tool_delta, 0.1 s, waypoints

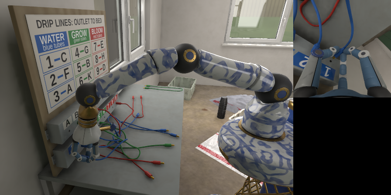R -213 469 528, -15 99 3, -1 3 -100, 7, tips 0 -16 146, 8 7 144, -5 7 143. Base. Camera 529, 0 40 92, 100 0 0

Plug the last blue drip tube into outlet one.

R498500499500500501493t500515492i485489490m509491493 B500501500
